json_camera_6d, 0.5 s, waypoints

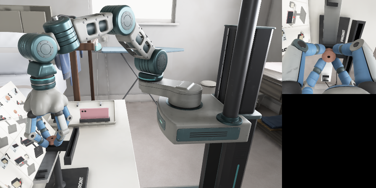R -259 130 604, -1 94 35, 85 19 -49, 28, tips 0 -25 155, 25 0 156, 0 22 156, -23 0 155. Base. Camera 533, 2 -94 -35
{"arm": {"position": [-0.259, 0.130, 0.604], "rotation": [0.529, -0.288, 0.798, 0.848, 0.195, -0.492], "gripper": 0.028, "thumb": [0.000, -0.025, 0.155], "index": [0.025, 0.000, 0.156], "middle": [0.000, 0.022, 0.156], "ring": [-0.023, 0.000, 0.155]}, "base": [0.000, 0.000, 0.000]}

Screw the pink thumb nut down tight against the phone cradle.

{"arm": {"position": [-0.258, 0.130, 0.604], "rotation": [-0.523, -0.311, 0.794, 0.852, -0.169, 0.495], "gripper": 0.013, "thumb": [0.000, -0.022, 0.154], "index": [0.024, 0.000, 0.156], "middle": [0.000, 0.019, 0.155], "ring": [-0.021, 0.000, 0.154]}, "base": [0.000, 0.000, 0.000]}
